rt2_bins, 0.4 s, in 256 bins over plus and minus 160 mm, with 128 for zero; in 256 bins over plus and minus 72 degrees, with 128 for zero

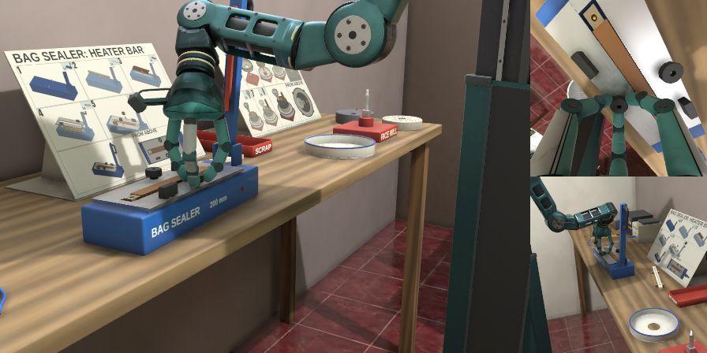R 369 -237 83, 1 -1 -100, -50 -87 0, 22, tips 0 -19 152, 18 10 152, -16 9 152. Base. Camera 676 641 326, -42 -87 -26, -90 44 0

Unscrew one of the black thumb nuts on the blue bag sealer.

0 128 128 128 128 128 77 208 128 124 129 133 131 130 124 131 130 128 128 128
